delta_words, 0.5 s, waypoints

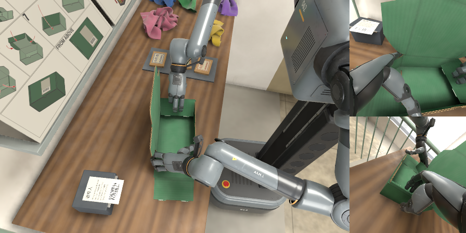R 32 750 579, -2 100 -4, -13 -4 -99, 41, tips 17 20 123, 26 77 124, 6 79 124, -13 41 63. L 17 759 370, 10 68 72, 96 -26 11, 96, tips 17 37 106, 32 -129 107, 6 -131 107, -21 -131 103. Base. Camera 808, 2 83 56, 100 -2 0

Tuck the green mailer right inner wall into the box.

R left 1 down 13 away 12 tipnear 2 close 9t500504499i500496500m500495500r500500500 L down 8 tipleft 1t492495503i500500501m500500500r500500501 B500500500
